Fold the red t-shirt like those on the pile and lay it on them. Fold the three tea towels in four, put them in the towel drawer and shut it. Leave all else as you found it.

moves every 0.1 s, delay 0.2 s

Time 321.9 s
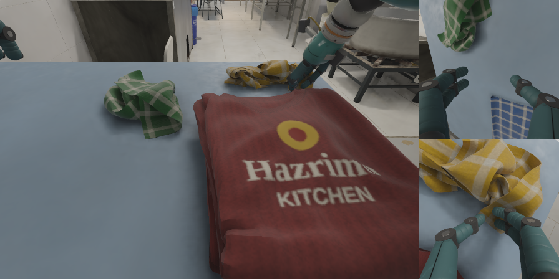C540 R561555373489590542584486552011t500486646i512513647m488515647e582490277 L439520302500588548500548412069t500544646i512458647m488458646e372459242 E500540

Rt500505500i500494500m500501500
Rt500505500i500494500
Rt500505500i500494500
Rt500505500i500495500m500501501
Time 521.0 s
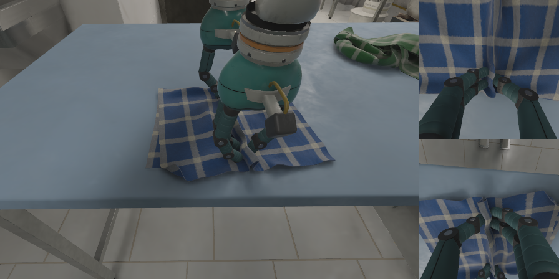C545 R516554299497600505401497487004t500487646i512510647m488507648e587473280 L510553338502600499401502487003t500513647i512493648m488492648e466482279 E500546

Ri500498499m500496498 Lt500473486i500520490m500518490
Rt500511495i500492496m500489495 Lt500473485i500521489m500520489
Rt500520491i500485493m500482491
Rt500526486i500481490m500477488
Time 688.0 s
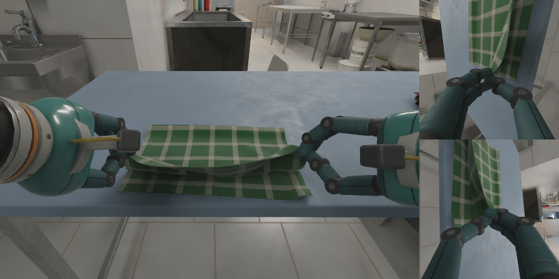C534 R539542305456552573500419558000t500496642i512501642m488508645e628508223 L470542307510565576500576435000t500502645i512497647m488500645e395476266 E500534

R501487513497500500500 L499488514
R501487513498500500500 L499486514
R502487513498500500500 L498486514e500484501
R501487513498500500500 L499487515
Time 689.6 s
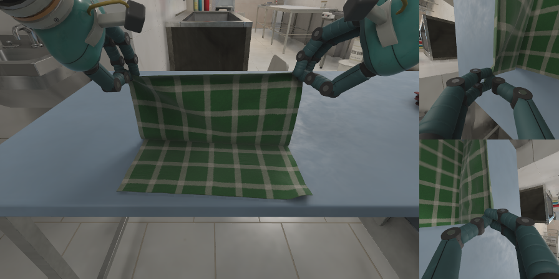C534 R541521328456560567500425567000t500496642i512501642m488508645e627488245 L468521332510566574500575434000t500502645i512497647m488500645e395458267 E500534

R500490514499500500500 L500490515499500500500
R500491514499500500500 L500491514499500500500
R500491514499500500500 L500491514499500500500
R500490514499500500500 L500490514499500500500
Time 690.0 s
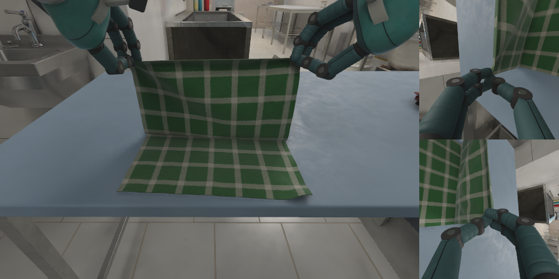C534 R541517335456561566500426568000t500496642i512501642m488508645e625485249 L468517338510567573500574432000t500502645i512497647m488500645e397454268 E500534

R500490514499500500500 L500490514499500500500
R500493515 L500492515
R500495516 L500495516
R500495516 L500496516
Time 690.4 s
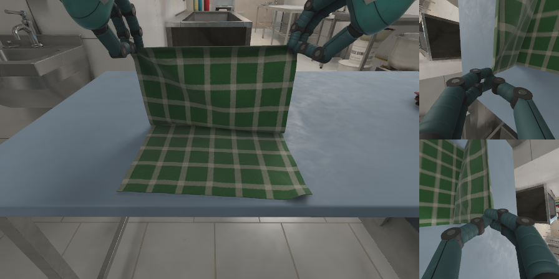C534 R541512342456562565500427569000t500496642i512501642m488508645e622482254 L468512345510569572500572431000t500502645i512497647m488500645e399452269 E500534

R500494517 L500495516
R500495516 L500495516e507496504
R500496516 L499495516e508496504
R500496516 L500495516
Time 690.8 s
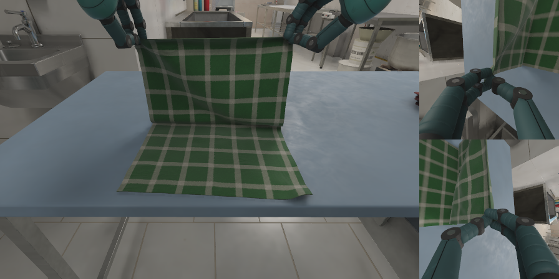C534 R540510348456562565500427569000t500496642i512501642m488508645e619482257 L468510351510569572500572431000t500502645i512497647m488500645e401452270 E500534

R499495515 L500495516
R500498509 L500498510
L500499503
R500499500
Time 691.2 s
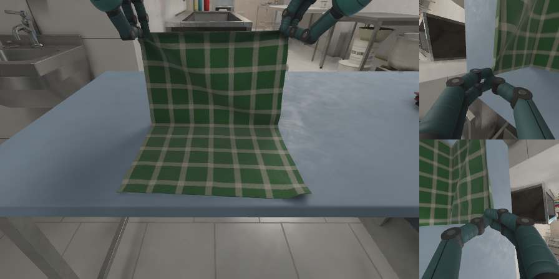C534 R540508355456562565500427569000t500496642i512501642m488508645e615481261 L468509358510569572500572431000t500502645i512497647m488500645e405451272 E500534

hold
hold
hold
hold
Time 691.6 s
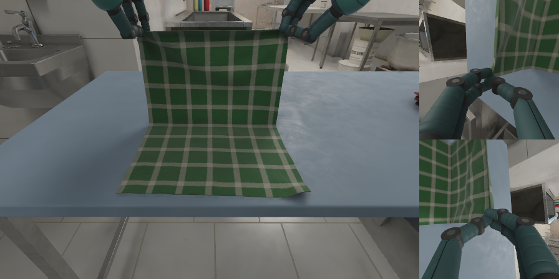C534 R540508355456562565500427569000t500496642i512501642m488508645e615481261 L468508358510568572500573431000t500502645i512497647m488500645e405451272 E500534

hold
hold
hold
hold
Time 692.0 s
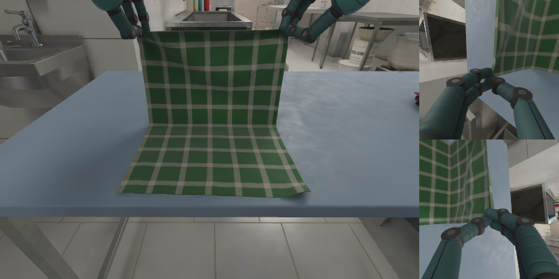C534 R540508355456562565500427569000t500496642i512501642m488508645e615481261 L468508358510568572500573431000t500502645i512497647m488500645e405451272 E500534

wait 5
R500504493 L500504493501500500500
R500509485502500500500 L500509485502500500500
R501511482 L500511482502500500500
R501510483502500500500 L499510483502500500500
R500510483502500500500 L499511483502500500500
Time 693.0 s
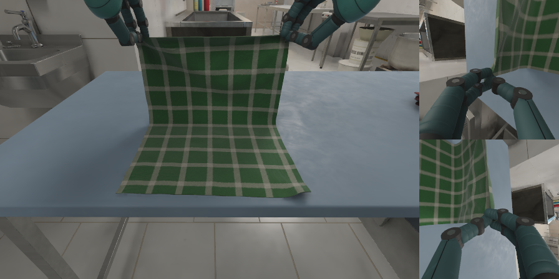C534 R540511351456561566500426568000t500496642i512501642m488508645e617482259 L468511354510567573500574432000t500502645i512497647m488500645e403452271 E500534

R500512483502500500500 L500512483502500500500
R500513484502500500500e508506489 L500513483502500500500e495506497
R500514484502500500500 L500515483502500500500e495506498
R500515483502500500500 L500516484
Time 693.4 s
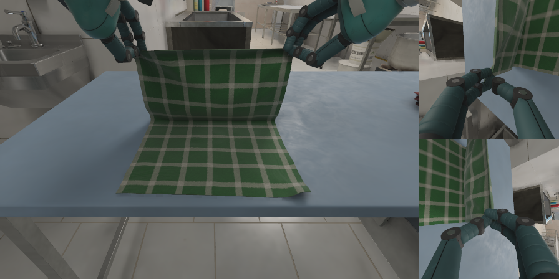C534 R540516343456559568500424565000t500496642i512501642m488508645e621486253 L468516347510565576500576435000t500502645i512497647m488500645e400455270 E500534

R500516483 L500517484501500500500
R500514484502500500500 L500515484502500500500
R500516484502500500500 L500515483502500500500
R500516484 L500515483
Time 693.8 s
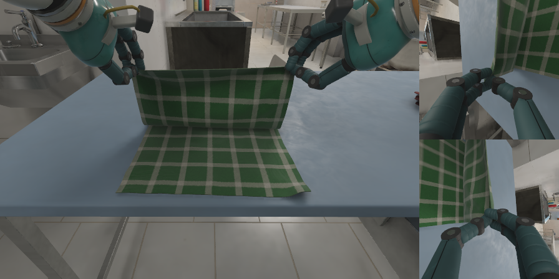C534 R540522336456557570500423563000t500496642i512501642m488508645e624490248 L468522340510563577500578437000t500502645i512497647m488500645e398459269 E500534

R500515484501500500500 L500516484501500500500
R500514486502500500500 L500515485502500500500
R500514487 L500514487
R500513487501500500500 L500513487501500500500e499509498
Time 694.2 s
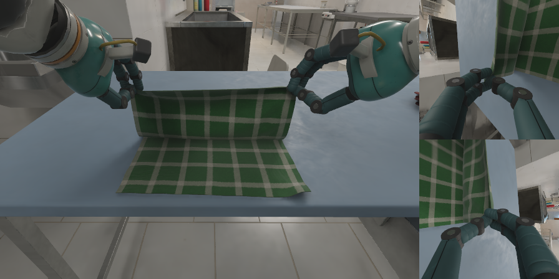C534 R540529329456556571500421562000t500496642i512501642m488508645e625495243 L468529332510561579500579439000t500502645i512497647m488500645e396465268 E500534

R500513487502500500500 L500513487501500500500e500509498
R500513487 L501513487502500500500e499511498
R500514487501500500500 L500515487e499513498
R500513488 L500513488501500500500e499512498
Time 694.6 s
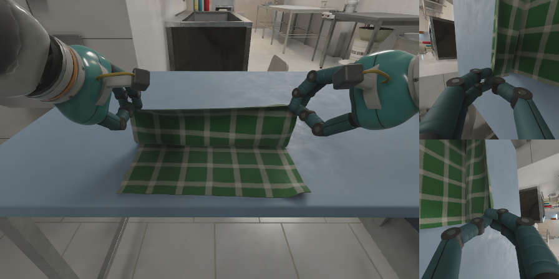C534 R540536323456554572499420560000t500496642i512501642m488508645e626501237 L468535327510560580500580440000t500502645i512497647m488500645e396470267 E500534

R500513488501500500500 L500513487501500500500e499512498
R500513487502500500500 L500513487502500500500e500512498
R500513487 L500514487
R501511489501501500500 L500511489502500499500
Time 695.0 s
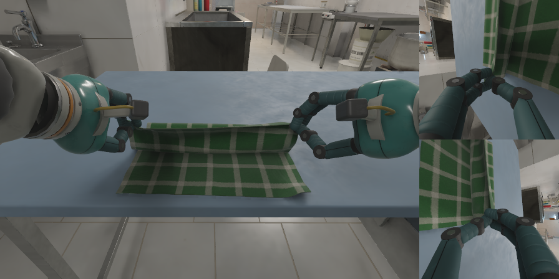C534 R540541318456553573499419558000t500496642i512501642m488508645e626506232 L468541321509558581500581442000t500502645i512497647m488500645e395475266 E500534

R501510490502501500500 L500511489
R500509490502500500500 L500510490501500500500
R500509490502500501500 L500510490502500500500
R500510490 L500510490502500500500
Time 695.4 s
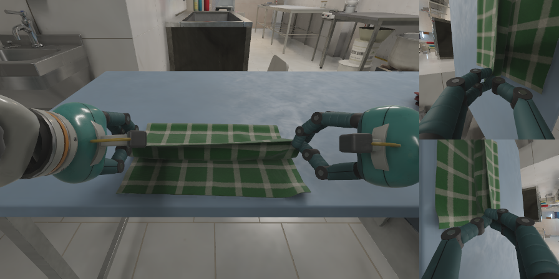C534 R541547312457551575500417556000t500496642i512501642m488508645e626512224 L468547316510556582501583444000t500502645i512497647m488500645e395482265 E500534

R500510490501500500500 L500509490502500500500
R500509491502500499500e500505489 L500509491
R500509491502500500500 L500509491501500500500
R500506494 L500506494501500500500
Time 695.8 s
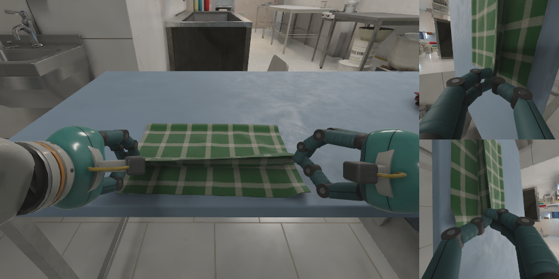C534 R541551308457549576500416554000t500496642i512501642m488508645e626515220 L468551312510554584501584446000t500502645i512497647m488500645e395486264 E500534

hold
hold
hold
R500503497501500500500 L500502498501501500500e501501501
R500505494502500500500 L500504495502501500500e501504500
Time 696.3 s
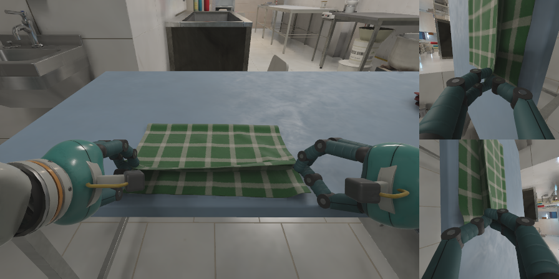C534 R541553307456548576500415553000t500496642i512501642m488508645e625516217 L468553310510553584501585447000t500502645i512497647m488500645e395489263 E500534

R500505493503500500500 L500504493503500500500e501507498
R500503494503500500500 L500503493503500500500
R500504494503500500500 L500505493503501499500
R500505494503500500500 L500505493503501499500
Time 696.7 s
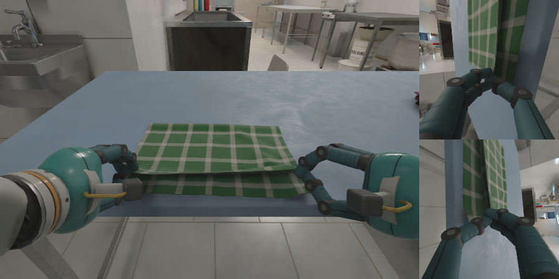C534 R540554304456546577500414551000t500496642i512501642m488508645e625518213 L468554308510551586500586449000t500502645i512497647m488500645e396490262 E500534

R500505494 L500504493
R500505494502500500500 L500504494502500500500
R500503496502500500500 L501503496
L500502498501500500500
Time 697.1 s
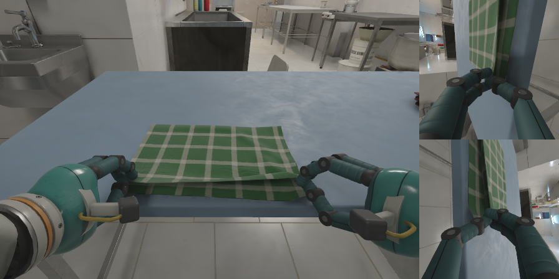C534 R540556302456543579500412548000t500496642i512501642m488508645e623521208 L468556305511548587500588452000t500502645i512497647m488500645e396494261 E500534

L500500500
hold
hold
hold
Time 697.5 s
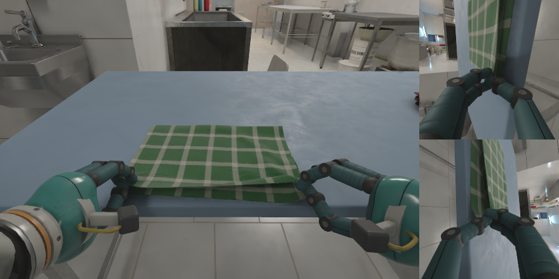C534 R540557301456541580500411546000t500496642i512501642m488508645e623522206 L468557304511546588500589454000t500502645i512497647m488500645e396496260 E500534

L500499500m500516491
R501499499t500510495i500496499m500488495 Lt500483490i500515492m500511494
Rt500499500i500505502m500497499 L499499500t500499497i500501497m500498499
R500499499t500490503i500512504m500505501 L499499499t500505501i500497500m500494501
R500499499t500488503i500513504m500507501 Lt500514501i500488500m500486501
R500499499t500489503i500512503m500507501 L500499499t500511502i500492501m500490502
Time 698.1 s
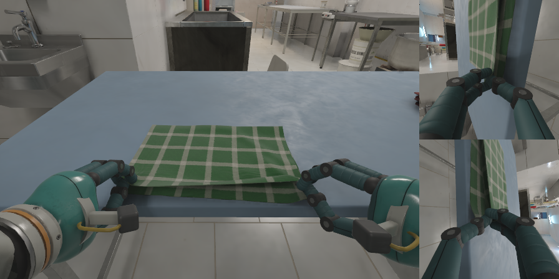C534 R541557301456542580500411546000t500496642i512502643m488508645e623522206 L468556304511546588500589454000t500502644i512497646m488499645e396495260 E500534

R501499500m500505501 Lt500516501i500487500m500484501
R501499500t500495500i500505500m500505500 L500499499t500505500i500495500m500494500
R500498499t500497500 L499498499t500505500i500494500m500494500
Rt500497500i500502500m500503500
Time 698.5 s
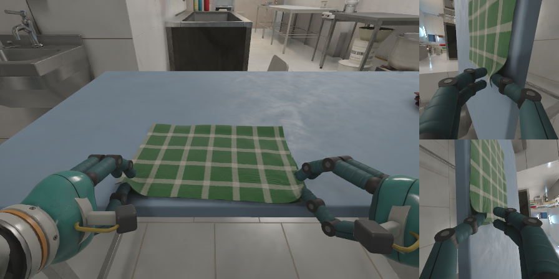C534 R541556300456542580500411546014t500484645i512516647m488515647e623522206 L468556304511546588500589454011t500515646i512487646m488487647e395495260 E500534

R501499497 L498499497
R502499494i500501500m500502500 L497499495t500502500i500498500
R503499493i500501500 L496499494t500501500m500499500
R503499493t500499500i500502500 L495499494t500501500m500498500
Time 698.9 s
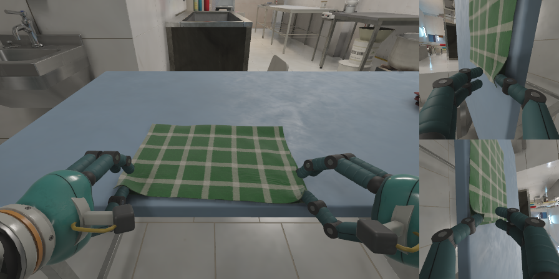C534 R541556300456542580500411546021t500480645i512518647m488518646e623521205 L467555303512546588500589454021t500520646i512482646m488481647e395495259 E500534

R503500493m500501500 L496500493t500501500i500499500e497497499
R503499493t500498500i500502500m500501500 L496500493t500502500i500498500
R503499493m500501500 L496499494t500501500
R502499493 L496499494i500499500
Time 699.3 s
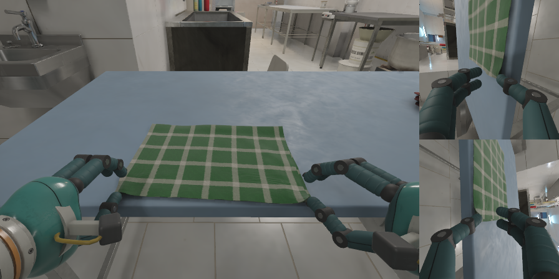C534 R542555296456542580500411546024t500479646i512520647m488520646e625520201 L465555300512546588500589454024t500521646i512480646m488480647e393494258 E500534

R501499496
hold
L500500500
hold
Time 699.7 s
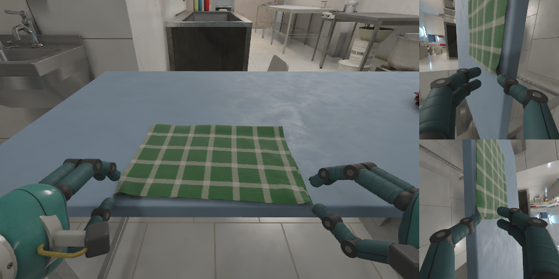C534 R543555294456542580500411546026t500478646i512521647m488521647e625520199 L464555298512546588500589454026t500522646i512479646m488479647e392494257 E500534

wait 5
R502497497t500499500i500501500m500501500 L498496497t500501500i500499500m500499500
R504493494499500500500t500498500i500502500m500502500 L496492494499500500500t500502500i500498500m500498500
R504492493498500500500m500502500 L495491492498500500500m500498500
R503491494498500499500t500496500i500504500m500504500 L495491494497500500500t500504500i500497500m500496500
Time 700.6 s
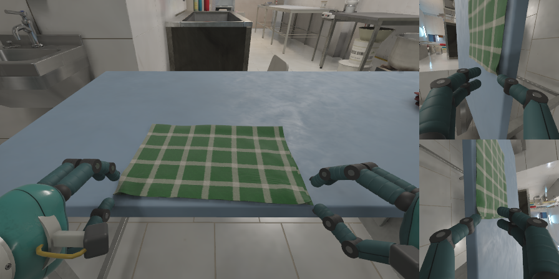C534 R543554293456542580500411546026t500478646i512521647m488521647e626519199 L464554297512546588500589454026t500522646i512479646m488479647e391494257 E500534

R500487498496502495500t500497500i500503500 L496486500493501501500i500497500
R497483503493503491500t500497500i500504500m500504500e505488534 L497479505487503501500t500503500i500497500m500496500e491460506
R494481505491503489500t500497500i500503500m500504500e501490544 L497476506484503501500t500503500i500496500m500496500
R494483504491503488500t500497500i500504500m500504500e496493543 L498478506484503502500t500503500i500496500
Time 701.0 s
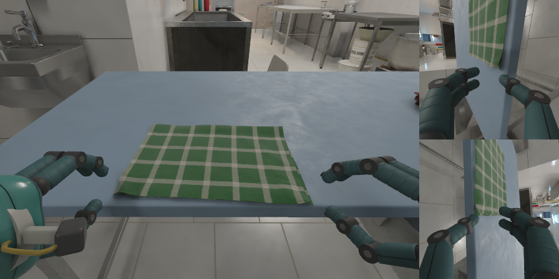C534 R545550291459546579498413550033t500474646i512525647m488524647e629515201 L462549295512551585500586449033t500526646i512476646m488476647e388489256 E500534

R493488503493498488500 L499484507488505503500t500503500m500497500
R491493503495493488500t500497500m500502500 L500490508492507503500t500503500i500497500
R490496504495491488500t500498500 L500493509493508503500m500498500
R490496504495491488500t500498500i500502500m500502500 L500492509493509503500t500502500i500498500m500498500
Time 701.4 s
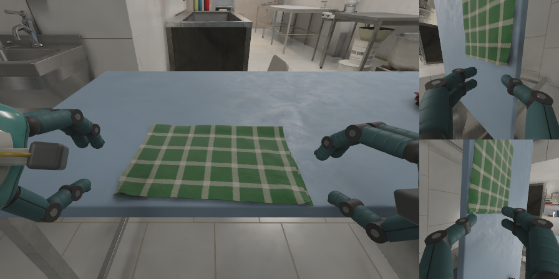C534 R542543293470561573484421560041t500471646i512529647m488529647e628511219 L461540297515568571494573432040t500529646i512472647m488472647e385469258 E500534

R491496504496491487500 L500493509494509504500
R490496504496491488500t500498500i500502500m500502500 L501493509494509504500t500502500i500498500m500498500
R490496504495491488500i500502500m500502500 L501493509494508504500
R490496504495491488500t500498500i500502500m500502500 L501493509494508503500t500502500i500498500m500498500
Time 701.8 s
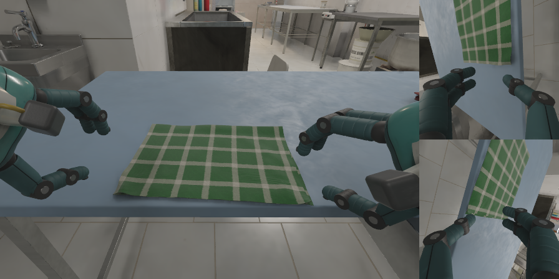C534 R538541294473572564461431561045t500469646i512530647m488530647e625507233 L462537301520576562481565426045t500532646i512470647m488470647e384459257 E500534

R490497504496491488500m500502500 L500493509494509503500m500498500
R489497504496491488500 L501493510494509504500
R488499504495490490500t500499500 L507497512494510505500
R487500503494490492500 L514501515493512507500
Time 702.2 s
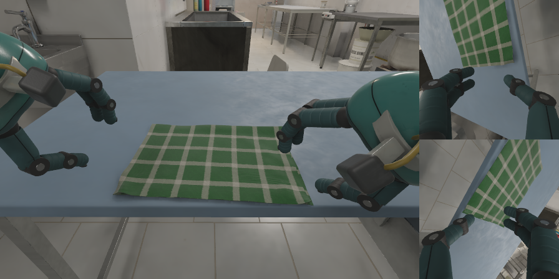C534 R534540296479580556442444558048t500467646i512532647m488532647e619503246 L462534305523582552468557424048t500533646i512468647m488468647e385451257 E500534

R487502503494490493500 L517502517493513508500e530484521
R487502503494490494500 L517502517494513507500e531486520
R487501503494490494500 L517502517494514507500
R487501503494490493500 L517503517493514507500
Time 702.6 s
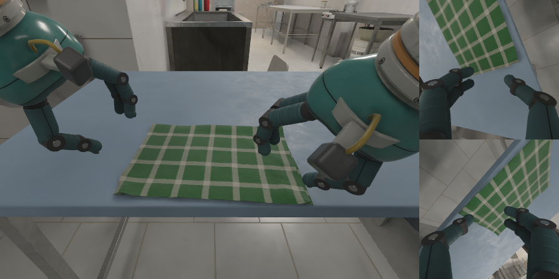C534 R529540297482587546426457552049t500466646i512532647m488533647e612500256 L467534311523589539450545426049t500534646i512467647m488467647e394444263 E500534

R486502503494490493500 L517502517494513507500
R486502503494490494500 L517502517494513508500
R487502503494490494500 L517502517494513508500
R487502503494490493500 L518503516493514507500
